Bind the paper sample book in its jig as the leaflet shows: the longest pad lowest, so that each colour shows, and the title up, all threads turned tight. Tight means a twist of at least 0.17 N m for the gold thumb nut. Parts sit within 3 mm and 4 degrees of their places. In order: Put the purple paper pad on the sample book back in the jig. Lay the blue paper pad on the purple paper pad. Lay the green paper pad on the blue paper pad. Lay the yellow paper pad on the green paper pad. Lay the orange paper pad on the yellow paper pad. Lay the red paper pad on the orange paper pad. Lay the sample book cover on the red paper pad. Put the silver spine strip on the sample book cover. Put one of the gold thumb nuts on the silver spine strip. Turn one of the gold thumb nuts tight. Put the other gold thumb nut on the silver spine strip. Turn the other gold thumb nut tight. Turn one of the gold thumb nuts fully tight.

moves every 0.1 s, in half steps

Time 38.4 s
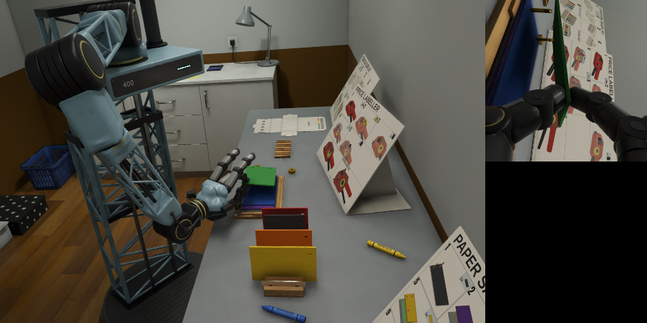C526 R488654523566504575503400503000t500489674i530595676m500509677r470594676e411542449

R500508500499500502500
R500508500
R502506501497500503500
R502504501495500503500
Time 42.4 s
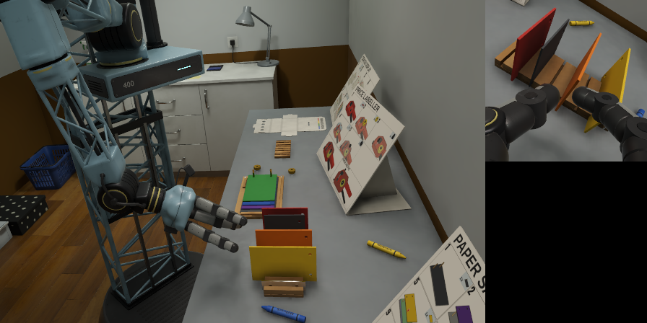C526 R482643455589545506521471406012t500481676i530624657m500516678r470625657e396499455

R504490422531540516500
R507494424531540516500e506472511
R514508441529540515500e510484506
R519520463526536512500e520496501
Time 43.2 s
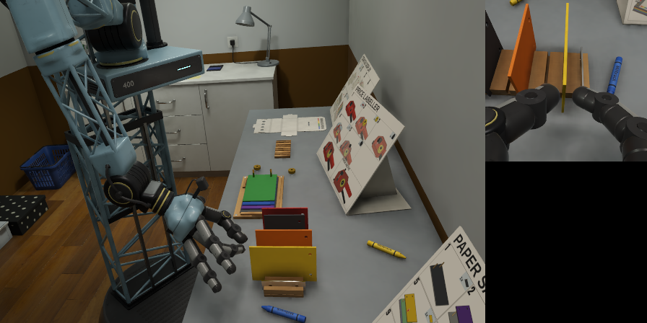C526 R485645439582557490488500401012t500481676i530624657m500516678r470625657e400493457

R514510502
R528520501
R531524498
R527518497499498502500
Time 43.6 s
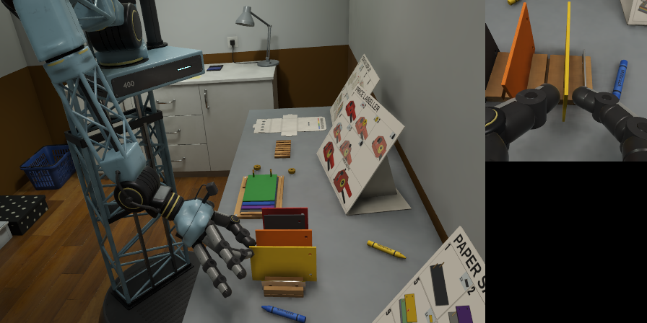C526 R490649439581557490488500401012t500482676i530624657m500516678r470625657e403497456

R514510499
hold
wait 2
Rt500501500m500498500
Rt500505500m500495500
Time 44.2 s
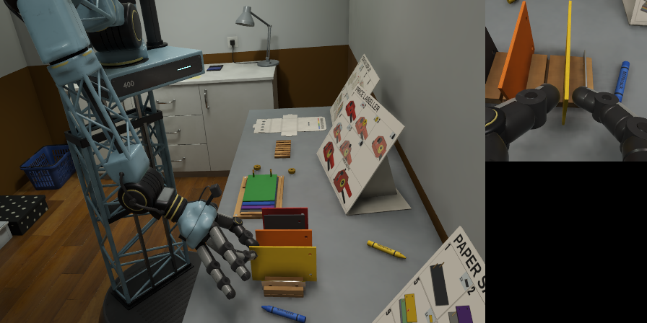C526 R491649439581558491489499401012t500482676i530624657m500516678r470625657e405498456

Rm500495500
Rm500495500
Rt500505500m500495500
Rm500495500
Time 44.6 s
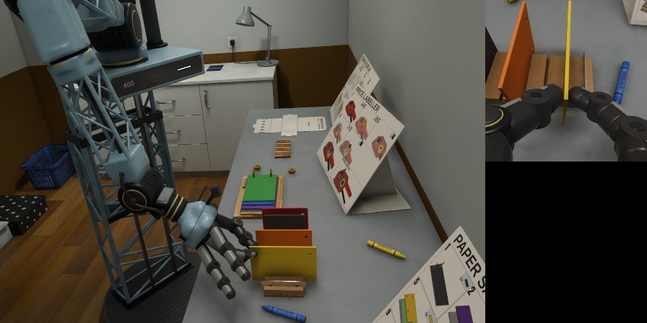C526 R491649439581558490489499401001t500486676i530624657m500511679r470625657e405498456

Rt500504498i500499501m500492496r500499501
Rt500513493i500495504m500478488r500494505
Rt500521488i500493506m500466479r500493506
Rt500523487i500492506m500465478r500492506
R500498500t500523488i500492506m500465478r500492506
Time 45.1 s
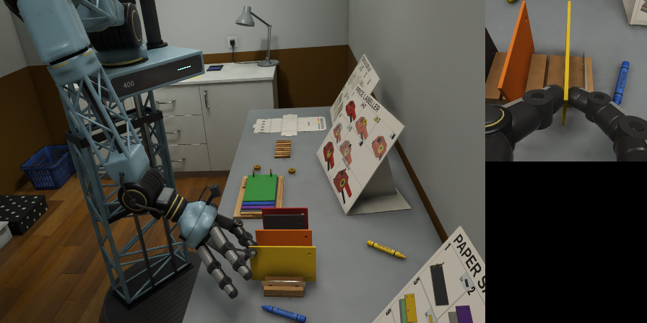C526 R491649439581558490489499401000t500488675i530618662m500509677r470618662e405498456

R500488500i500492506r500492506
R502472501i500492505r500492505
R500442503497498497500i500492505r500492505
R499412502494494495500i500492505r500492505
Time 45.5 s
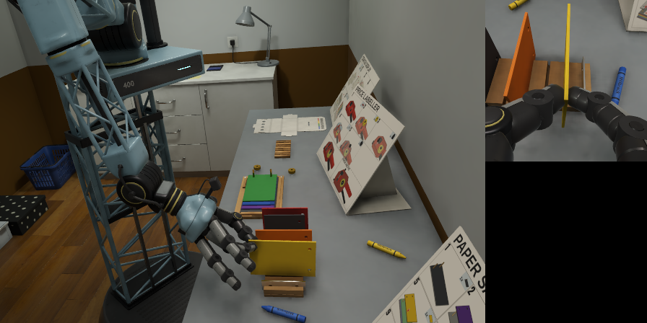C526 R492643439582557490489498401000t500488675i530608669m500509677r470608669e404492458

R498396499492492493500i500492505r500492505
R499398504491490492500i500492504r500492505
R500418524483482486500i500491504r500493503
R499446544476474479500
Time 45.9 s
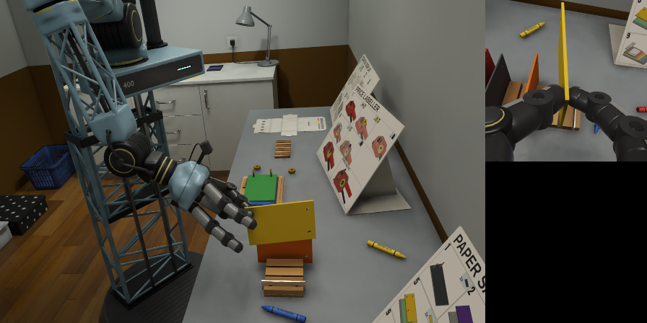C526 R491622441586551492497490401000t500489675i530598674m500509677r470599675e401476465

R496478560471470475500
R495502567468466473500r500498501
R497514571468466473500
R497516571468466473500
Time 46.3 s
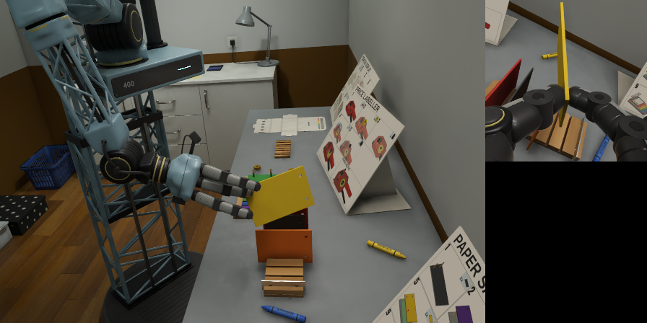C526 R491619455594534503516465407000t500489675i530595676m500509677r470596676e395484462

R497516571468468473500
R496516568468468473500e481570473
R498514570468466473500e484568476
R498512570468466473500e494560479
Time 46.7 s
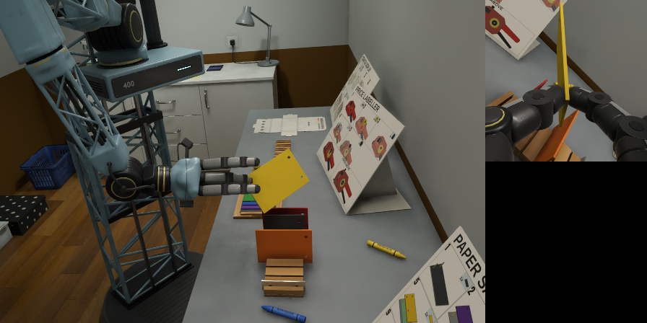C526 R490622471596518520527440425000t500489675i530595676m500509677r470595676e391498456

R497514571470466474500
R498514570468466475500
R499514571468466475500
R499514571468468475500
